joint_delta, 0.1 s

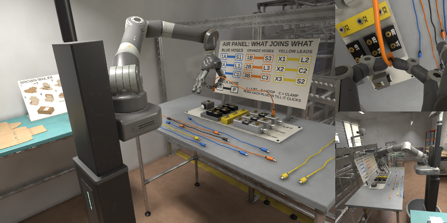R joints -53 60 -74 89 -101 -92 29, 638 72 188, -6 -11 -99, -89 45 0, 5, tips 0 -17 159, 30 94 176, 0 12 161, -30 103 173. Torso joints 810. Base. Camera -375 -801 521, 58 75 -32, 77 -63 -8

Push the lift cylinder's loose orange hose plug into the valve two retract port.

R515509503475482520348495t500518487m500470477r500505497 B500500500
